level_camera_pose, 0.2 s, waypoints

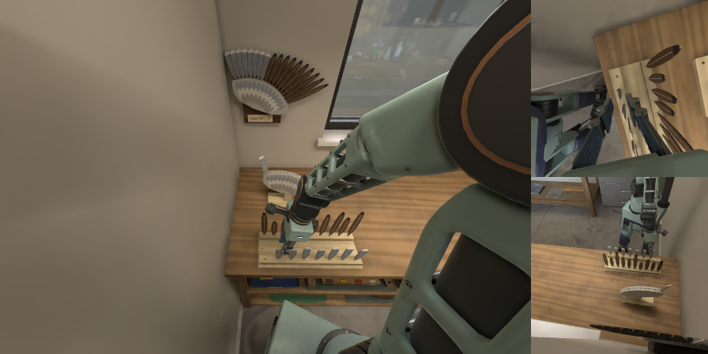R 63 585 261, -17 99 -1, 1 1 100, 30. Base. Head 24 45. Camera 737, 0 71 71, 100 0 0
R516646315483599499501501600030 B500500500 E500500

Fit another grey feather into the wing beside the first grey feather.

R516653315483599500502500600030
